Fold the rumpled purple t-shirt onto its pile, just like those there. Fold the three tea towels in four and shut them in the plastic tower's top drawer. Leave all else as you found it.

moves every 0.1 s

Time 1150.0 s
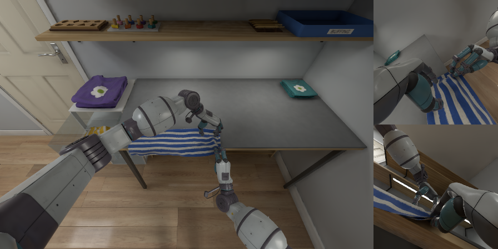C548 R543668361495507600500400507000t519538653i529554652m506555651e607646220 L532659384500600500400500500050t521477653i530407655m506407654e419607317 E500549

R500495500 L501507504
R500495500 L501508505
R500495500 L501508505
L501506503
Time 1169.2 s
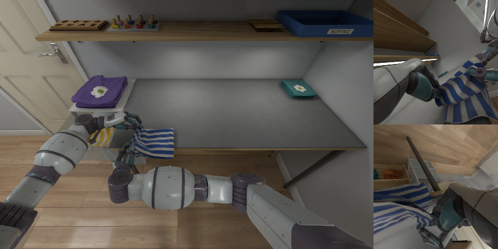C549 R432654357509500600426567507000t518540652i529554652m506556652e555633297 L434652390570568521435573480000t523452655i531433656m504442653e374620267 E500549

R496507490 L495508489
R496506490 L495507489501499498500
R496507490 L495507490500498498500
R496508491 L496508491e496501489
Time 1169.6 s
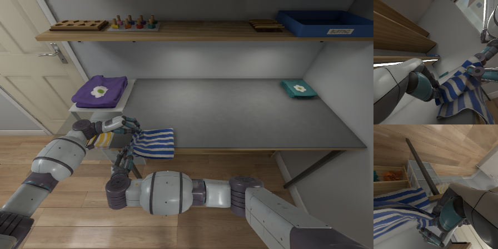C548 R430656353509499600426567507000t518540652i529554652m506556652e554635295 L432655385571566523437575479000t522452655i531433656m504442653e374622262 E500549

R497507494 L497508494
R498506497 L498507497
R499506499 L500509499
R500505499e500499501 L499508500
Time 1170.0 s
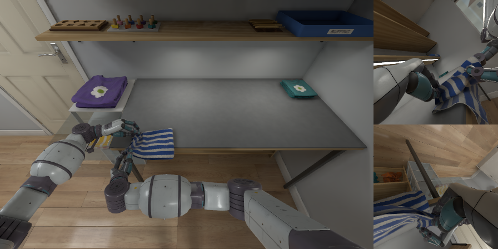C548 R429659351509499600426567507000t518540652i529554652m506556652e553636293 L431658383571566524437575479000t522452655i531433656m504442653e374622260 E500549

R499505499 L499508499
R499505500 L499507499
R499504499 L500507499
R500502500 L500505500t504456479
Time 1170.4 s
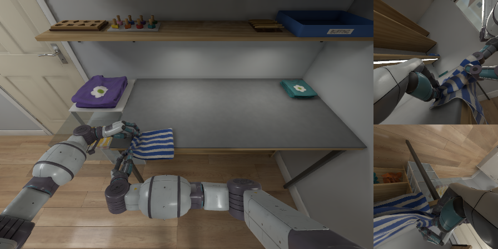C548 R429661351509499600426567507000t518540652i529554652m506556652e553636293 L431661383571566523437575479000t523452655i531433656m504442653e375623261 E500549

R500501500 L500505500
L500505500
R500501500 Li496532485
hold
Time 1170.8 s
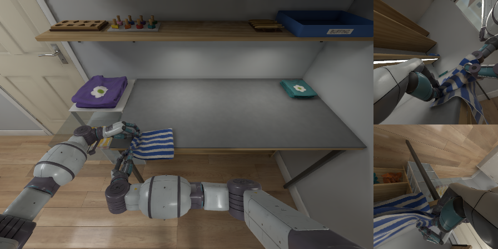C548 R429662351509499600426567507000t518540652i529554652m506556652e552636293 L431662383571566524437575479000t523451655i531433656m504441653e375624261 E500549

hold
hold
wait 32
R500500502 L500503503
R499500504 L500503505
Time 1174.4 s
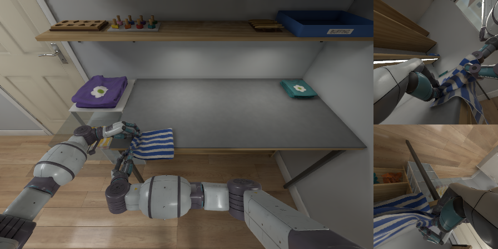C548 R429662351509499600426567507000t518540652i529554652m506556652e553636293 L431662384571566523437575479000t523451655i532433656m504441653e375624261 E500549

R499500506 L500503507
R499500506 L499503508
R500501506 L499503508
R500501506 L500503508
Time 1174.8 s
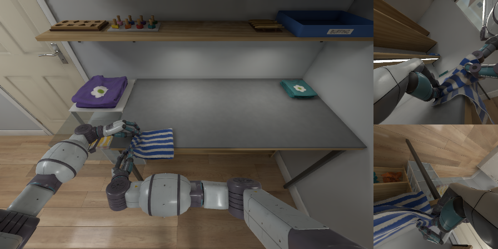C548 R429662354509499600426567507000t518540652i529554652m506556652e552636294 L431662386571566523437575479000t523451655i532433656m504442653e376623264 E500549

R500501506 L500503507
R500500505 L500502507
R500500505 L500502508501499500500
R499501506 L500502508
